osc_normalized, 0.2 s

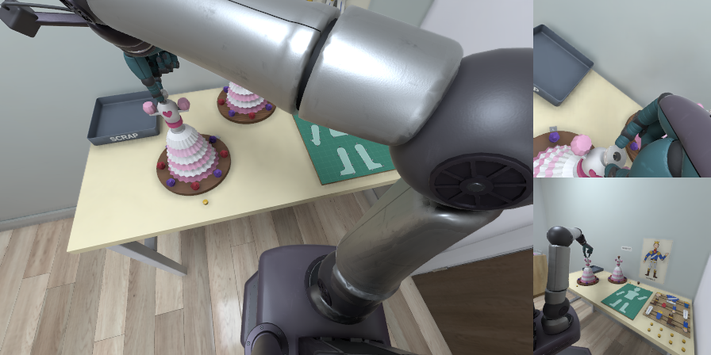R 378 384 259, -1 3 -100, 95 30 0, 9, tips 15 30 124, 16 64 125, 7 45 63, -10 43 56, -22 42 51. Base. Camera 9 157 546, 52 2 -86, 3 -100 0

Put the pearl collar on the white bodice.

[-0.004, 0.000, -0.053, 0.000, 0.000, 0.000, 1.00, 0.000, 0.000, 0.000, 0.000, 0.000, 0.000, 0.000, 0.000, 0.000, 0.000, 0.000, 0.000, 0.000, 0.000, 0.000, 0.000, 0.000, 0.000]
